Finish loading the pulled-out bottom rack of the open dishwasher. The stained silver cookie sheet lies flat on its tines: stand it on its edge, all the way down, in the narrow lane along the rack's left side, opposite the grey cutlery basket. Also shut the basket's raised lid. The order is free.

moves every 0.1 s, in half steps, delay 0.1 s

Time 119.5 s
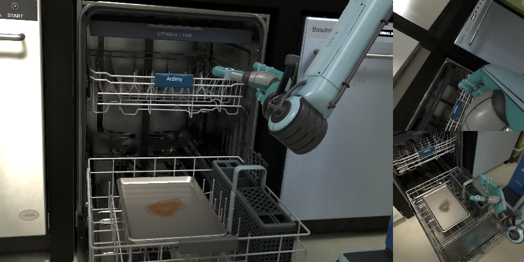C516 R526535487429486569569504572114t518487647i525624648m505625649r485625645l467623622e605468471

hold
R498502501498500501500t500503501i500496501m500496500r500496500l500497501
R495506504495502504500t500507501i500493501m500493500r500493500l500495503
R489512506486504509500t500510501i500491500m500490500r500490500l500493504
R483520511479506512500t500511500i500491500m500490500r500490500
R475526513472506517500t500510500i500490500m500489500r500490500l501494503
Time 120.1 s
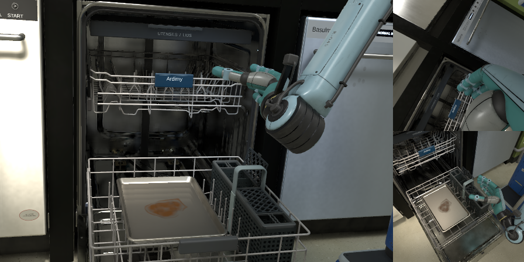C516 R525537488430487571570510571101t518496648i525615649m505616649r485616645l467617626e604468472

R470530517467508521500t500510500i500490500m500489500r500490500l500494502
R467530521463510522500t500510500i500489500m500489500r500489500l500493503
R467530521463512522500t500511500i500490500m500489500r500489500l500491502
R468532518463512522500t500510500i500489500m500489500r500489500l500490501
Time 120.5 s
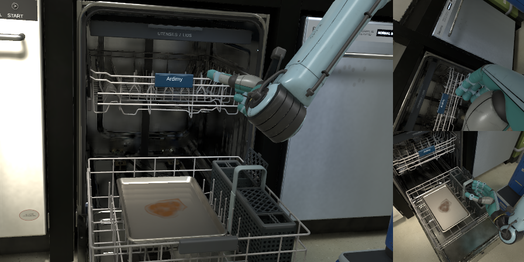C516 R520543491436493577571533562075t518509648i525601649m505602649r485602645l467608629e601469475

R468532518466512523500t500509500i500489500m500489500r500489500l500490500
R469532520466514523500t500509500i500489500m500490500r500489500l500491500
R469532520466514523500t500509500i500489500m500490500r500489500l500490500
R467532521466516523500t500509500i500494500m500495500r500495500l500489500
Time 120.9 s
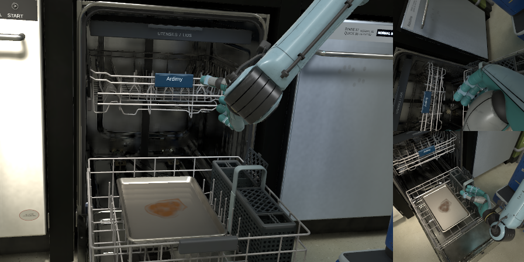C516 R515549495444501583569556546049t518521648i525587649m505588649r485588645l467594630e597470479

R466530519467516525500t500503500i500496500m500495500r500496500l500495500
R466530519467518525500t500504500l500496500
R469528520469518524500t500502499i500497499m500499499
R469530520469520524500t500509498i500495499m500498499
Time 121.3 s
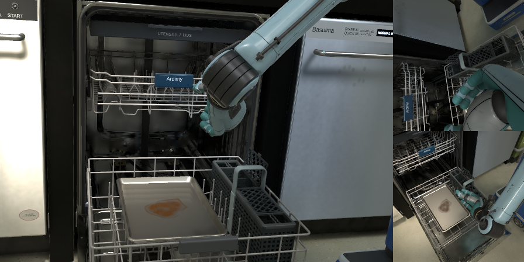C516 R510555498451509587563572528038t518527648i525582649m505582649r485583645l467587630e595471483

R469530520470520524500t500501500i500499500m500499500
R469532520470520524500t500500501i500502501m500500501
R469530520470522522500
R467530521470522522500i500502500
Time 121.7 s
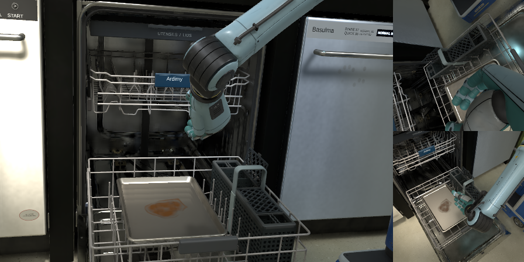C516 R504562503462520590552586503033t518530648i525581649m505581649r485582645l467585630e591472490

R467528521470524524500
R467530521472524523500
R469528520472526523500
R469530520472526523500
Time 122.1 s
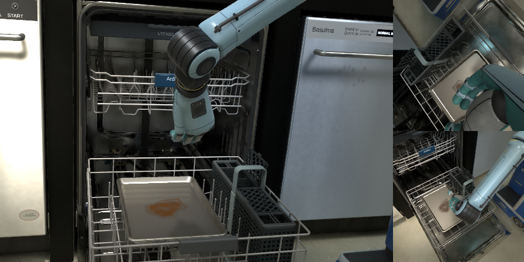C516 R498568506473531591537591480034t518530648i525582649m505582649r485582645l467585630e587473496

R470530522472528523500
R470532522472528521500
R471532519473528521500
R473534519473528521500
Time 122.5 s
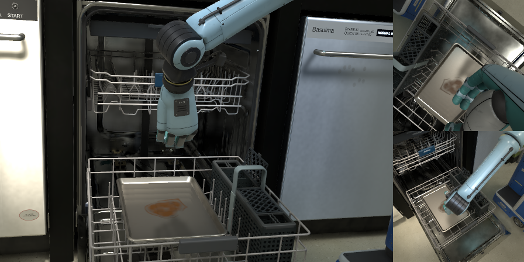C516 R493574510484544588519589459034t518530648i525582649m505582649r485582645l467585630e585474503

R473538519475530520500
R473536521475530518500
R473538519475532518500
R473536521475532518500
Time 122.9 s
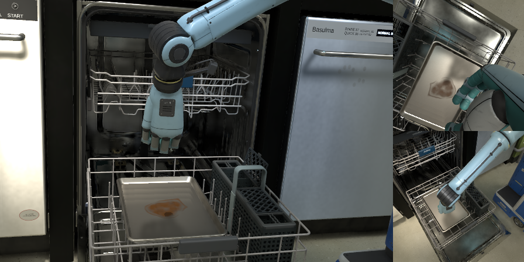C516 R489581513494556583499583444034t518530648i525582649m505582649r485582645l467585630e582477509

R475538520475532518500
R475536520477532517500
R475536520477534517500
R473536521476534515500
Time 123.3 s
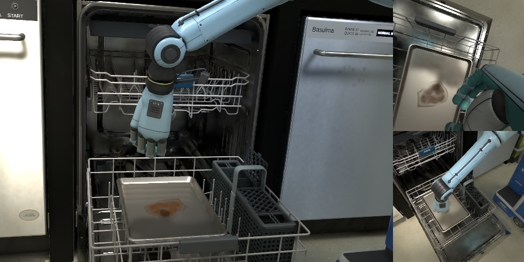C516 R485588516503566575480574435034t518530648i525582649m505582649r485582645l467585630e580479514

R473536521476534515500
R473536521478534515500
R475538520478536515500
R476538522478536515500
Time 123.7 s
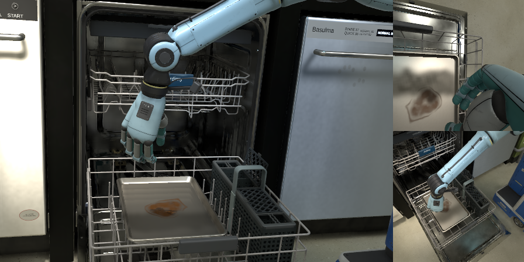C516 R480596519513578561456559433034t518530648i525582649m505582649r485582645l467585630e578483522

R478538521478536515500
R478538521480536514500
R476538522479536512500
R476538522479536512500
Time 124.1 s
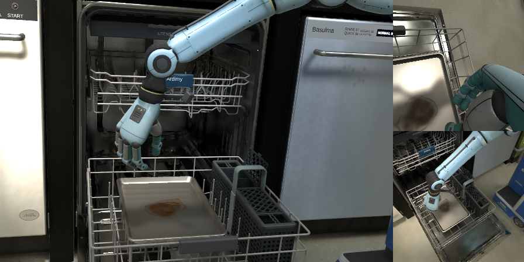C516 R476604522518587546436546438034t518530648i525582649m505582649r485582645l467585630e576487528

R476536522479536512500
R478536521479536512500
R480536520479536512500
R480534520479538512500
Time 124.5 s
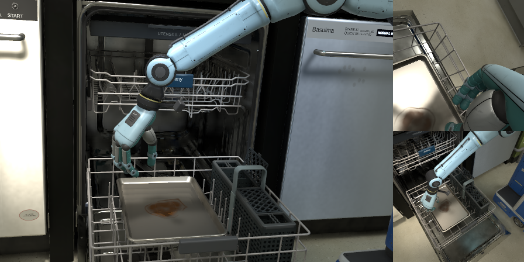C516 R471611525520593529420533450034t518530648i525582649m505582649r485582645l467585630e575491533

R481532518481538511500
R483530517480536510500
R485526516482534509500
R488522515486526507500
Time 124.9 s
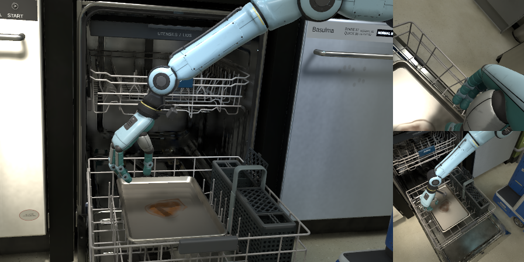C516 R468616528520597514409523465034t518530648i525582649m505582649r485582645l467585630e575494537

R491516510491518505500
R496510506495512504500
hold
hold
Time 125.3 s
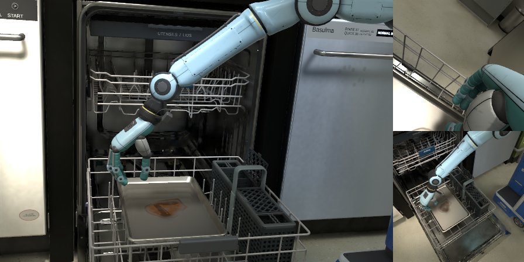C516 R466620529517598504404518477034t518530648i525582649m505582649r485582645l467585630e574496539

R500500500
hold
hold
R497504499
R494514500
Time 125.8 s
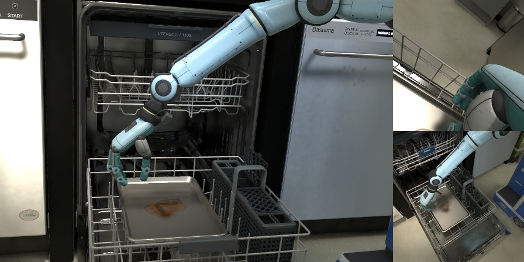C516 R466620529517598504404517477034t518530648i525582649m505582649r485582645l467585630e574497539

R487530499
R480544499
R475554496
R475556496
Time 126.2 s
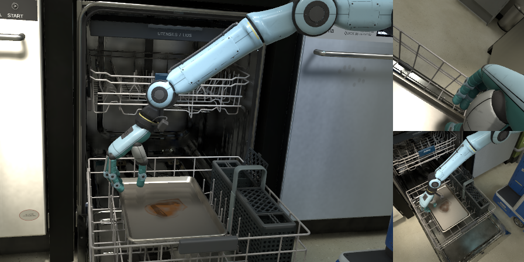C516 R464626529517598504404518477034t518530648i525582649m505582649r485582645l467585630e573503539

R480552499
R489548500
R496542500
R499538498t500502500m500499500
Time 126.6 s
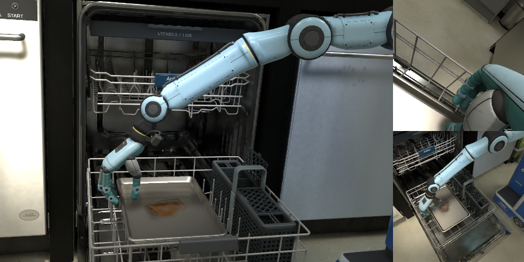C516 R460635529517598504404518477034t518530648i525582649m505582649r485582645l467585630e573517538

R500530500t500504500i500496500m500496500r500496500l500496500
R498522501t500505499i500498500m500498500
R500514500t501512497i500494499m500497499
Rt500501500i500499500m500499500
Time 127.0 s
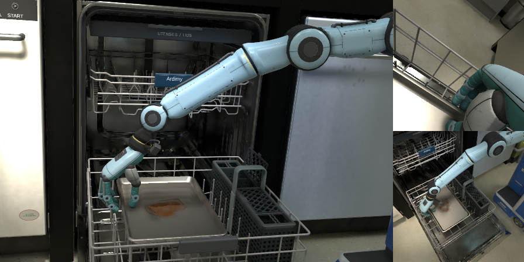C516 R460640529517598504404518477028t518534648i525579649m505579649r485579645l467581630e573524538

Rt500498500i500499500
Rt500498501i500500501m500499500r500498500l500498500
Rt500502501i500496500m500495500r500495500l500495500
Ri500495500m500495500r500495500l500495500
Rt500504500i500494500m500495500r500495500l501494500
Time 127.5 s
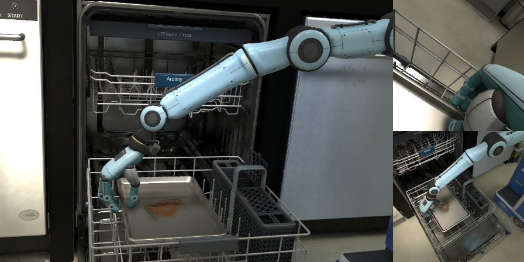C516 R460640529517598504404517477023t518536648i525576649m505576649r485576645l467579630e573525538

Rt500506500i500495500m500495500r500495500l501494500
Ri500494500m500495500r500495500l500495500
Rt500507500i500494500m500495500r500498500l500495500
Rt500509499i500499500m500500499r500500499l500495500
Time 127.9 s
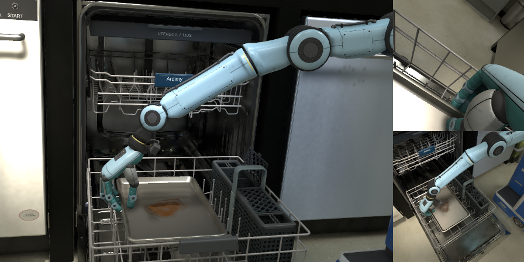C516 R460640529517598504404518477014t518538649i525569650m505570650r485571645l467571630e573525538

Rt500510498i500500499l500495500
Rt500511498l500495500
hold
Rt500509499
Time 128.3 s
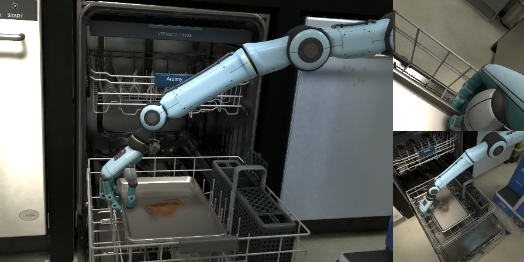C516 R460640529517598504404518477010t518543649i525570650m505571649r485572645l467564630e573525538

Rt501513496i500493498m500497499l500503500
Rt502522491i499487496m500494498r500498499
Rt503529487i499484494m500492497r500497499
Rt503526489i499484494
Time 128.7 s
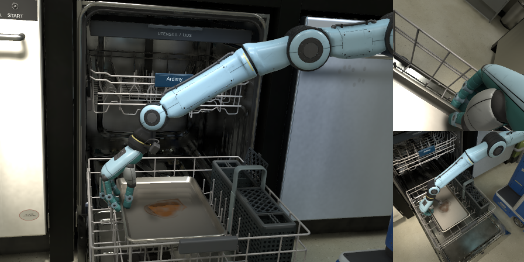C516 R460640529517598504404518477005t518548648i525570650m505571649r485572644l467566630e573525538

Rt503525489i499483493m501491496r501496499l500499500
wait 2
R504498500
R507484502
R510454503499500503500
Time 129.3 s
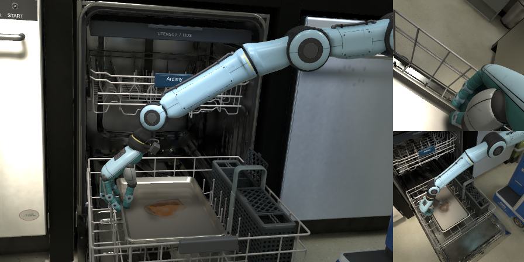C516 R460640529518598504404518477003t518549647i525570649m505570649r485572645l467566630e573523538

R510422503
R512396504500504504500
R517388504500508504500
R517380504498514507500
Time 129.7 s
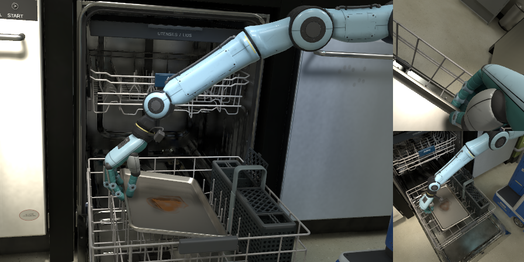C516 R463627529516599504404517478000t518550647i525567648m505568648r485571644l467566630e574503539

R514378503498518507500i499487495m500496498r500496499
R510384503499522513500
R506392500499522520500
R506402500498518529500
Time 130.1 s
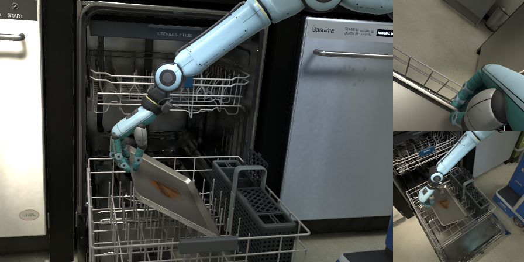C516 R465609530511599502401511487000t517550647i525566648m505568648r485571645l467566630e577486538

R504408500497514533500
R504414500497510537500
R503422497498504539500
R499430498498500541500
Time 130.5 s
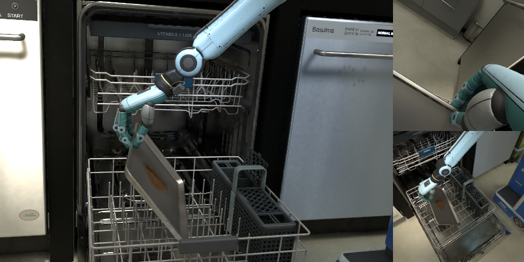C516 R465593530491600500400491497001t518549648i525566648m505569648r485569644l467566630e584468537

R496438500498496541500e517464504
R490446497498494539500
R487454494498490539500
R483462494496488540500
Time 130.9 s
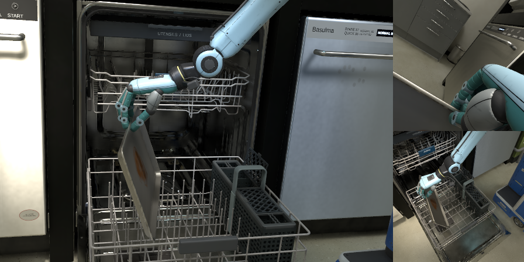C516 R463580529461592498408461495001t518548648i525566648m505568648r485568644l467566630e588461538

R478470493496486540500
R473480495496486540500
R468490495496486540500
R466496494493486539500t503525489i499489496r500498499
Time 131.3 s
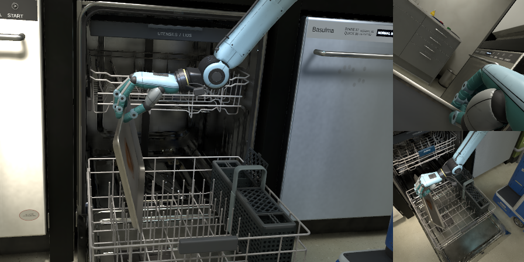C516 R457575528439579492422439489000t518549647i525566648m505567648r485568644l467566630e586467540

R465500492493486539500
R466500494494486536500
R470500494495488534500
R478498498495492527500
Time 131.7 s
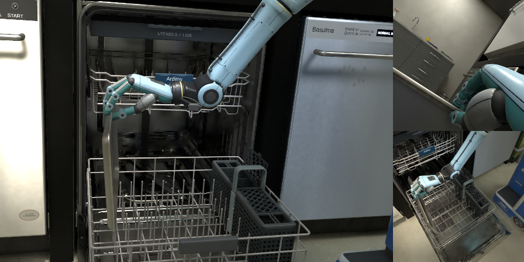C516 R451575526425565485437424485000t518550647i524567648m505567647r485568644l467566630e582478542

R486498497496494518500
hold
R497496499500498504500
Rt503523490i500487496m500498500r500497499
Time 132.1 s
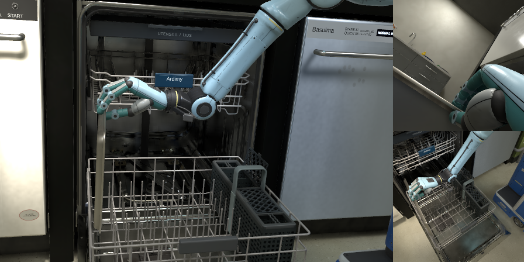C516 R447574525419554480448416484000t518550647i524567649m505567647r485568644l467566630e580487544

hold
hold
hold
hold
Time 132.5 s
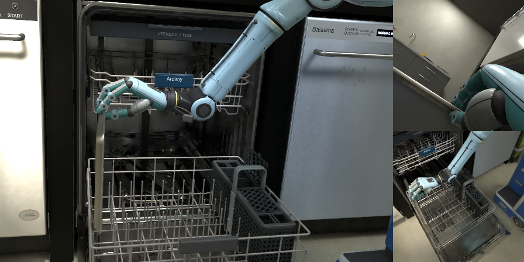C516 R447574526418554480448416484000t519550647i525566649m505567648r485568644l467566630e580487544

R500504500499498498500
R498514501498496494500
R496534501497492493500
R494552500498490490500
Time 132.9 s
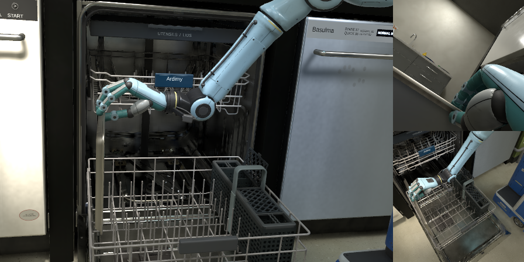C516 R447576525420556478447417484000t519550647i525566649m505566648r485568644l467566630e579489544

R491572499499492492500
R489578498500494494500
R489582498500498496500t501523490i499487495r501496499
R490578497
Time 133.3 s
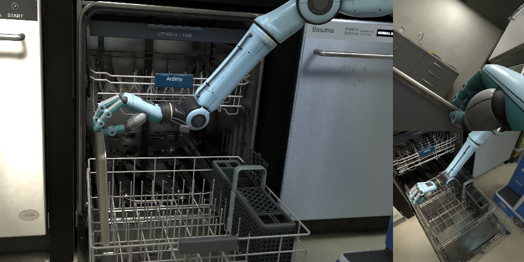C516 R445588525424559474443420482000t519550647i525566649m505566648r485567644l467566630e577498546

R492564496501500497500
R493546498501500497500
R491530499501500497500
R493524498500500496500
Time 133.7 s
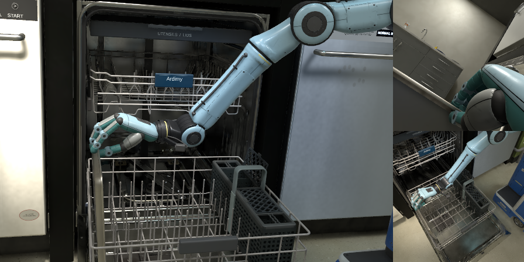C516 R443601524425561474442421481000t519550647i526566649m505566648r486567644l467566630e576510546

R495518498
R497510499
hold
Ri499487494r500496498
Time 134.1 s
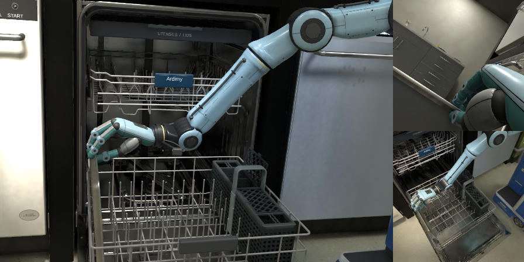C516 R442604524426562474441422481000t519550647i526567649m505567648r486567644l467566630e575514545

hold
hold
R500496500500500500500
Rt501521491r501496498l501499499
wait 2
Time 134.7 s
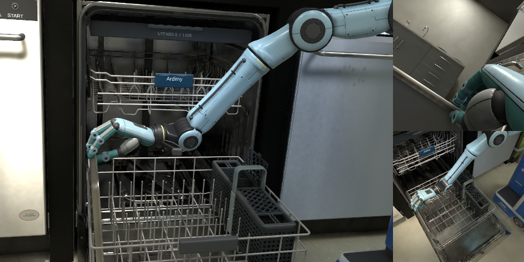C516 R442604524426563474440422481000t519550647i526567649m505567648r486566643l468565629e575513545

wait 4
R500500500t500515494i499491496m500499499r500497499
Rt500504499i500497499m500499500r500499500
Rt500499500i500501500m500501500r500501500l500501500
hold
R502500499t500500499i500501500m500502500r500501500l500502500
Rt500500499i500501500r500502500l500502500
Rt500497500i500504500m500504500r500504500l500504500
Rt500490500i500507500m500507500r500508500l500508500
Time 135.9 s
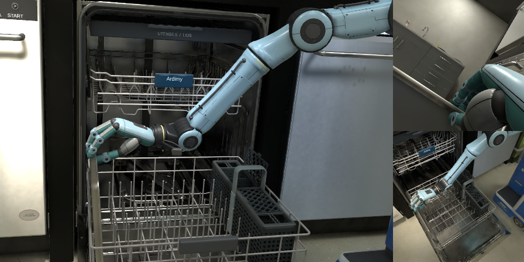C516 R442604524426562474441422481005t519547647i526570649m505570648r486569644l468568629e575513545

Rt499486501i499509501m500509501r500510501l499512501
Rt499490501r500507501
Ri499502500m500502500r500503501
hold
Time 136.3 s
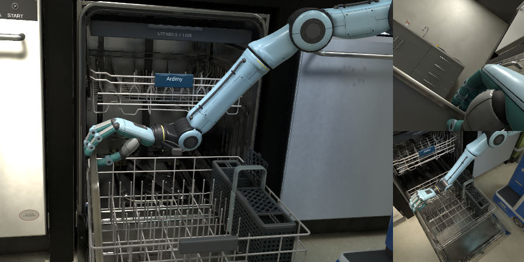C516 R442604524426562474441422481026t518535648i525578650m505578649r486578644l467580630e575513545

hold
Rm500500501
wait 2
R503502501t500498500i500502500m500501500r500501500l500502500
R507502502t500495500i500505500m500505500r500505500l500506500
R519496506t500491500i500508500m500508500r500508500l500509500
R533484507499502498500t500490500i500510500m500510500r500510500l500510500
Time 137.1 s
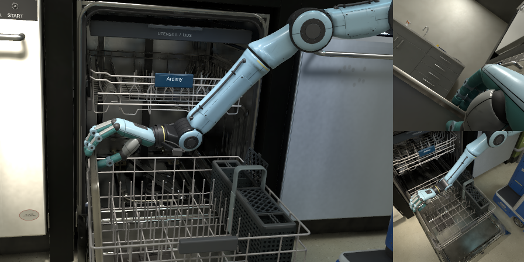C516 R443605524426562474441422481032t518531648i525581649m505581649r486582645l467584630e576513546

R554476514t500489500i500511500m500511500r500511500l500510500
R573470518499504498500t500489500i500511500m500511500r500511500l500509500
R592466523501506497500t500489500i500510500m500510500r500510500l501507500
R603458526500510496500l500506500
